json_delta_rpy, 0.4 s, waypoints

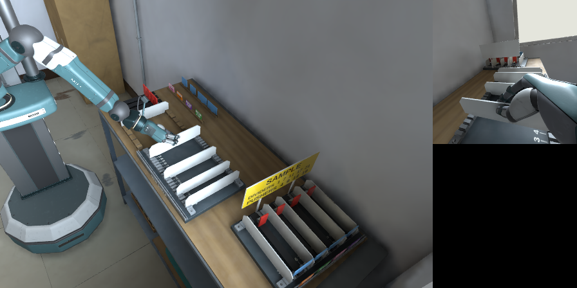R 579 533 109, 4 76 -64, 100 -3 3, 0, tips 15 40 124, 24 53 125, 6 53 125. Base. Camera 1325 126 948, -53 45 -72, 58 81 7

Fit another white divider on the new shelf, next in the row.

{"arm": {"position": {"x": 49.2, "y": 0.3, "z": -0.4}, "rotation": {"roll": 0.8, "pitch": -1.8, "yaw": -2.0}, "thumb": {"thumb_x": 1.0, "thumb_y": 13.6, "thumb_z": -4.7}, "index": {"index_x": -1.6, "index_y": -6.5, "index_z": -2.3}, "middle": {"middle_x": -0.5, "middle_y": -5.7, "middle_z": -2.5}}, "base": {"forward": 0.2, "left": 0.0, "turn_left": 0.0}}
